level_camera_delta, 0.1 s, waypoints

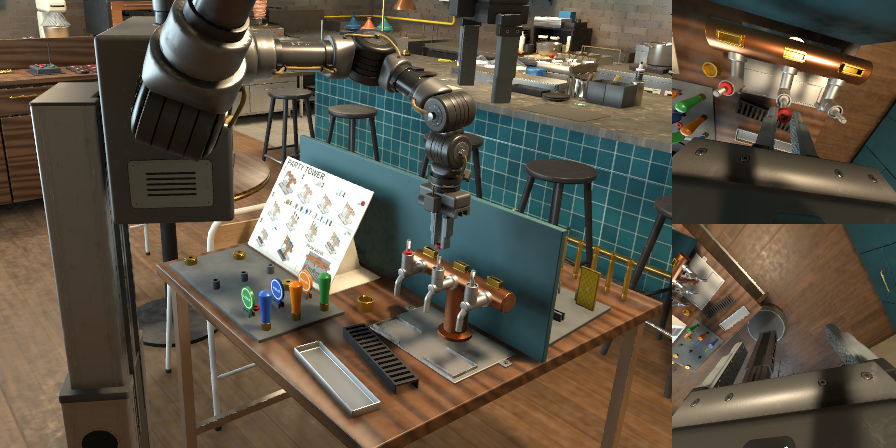R 180 127 808, 0 100 0, 15 0 -99, 110. L 242 554 1345, 0 100 0, 60 0 -80, 19. Base. Camera 817, 1 36 93, 100 -2 0

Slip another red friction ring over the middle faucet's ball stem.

R500500500 L499506500499499500496 B500500499
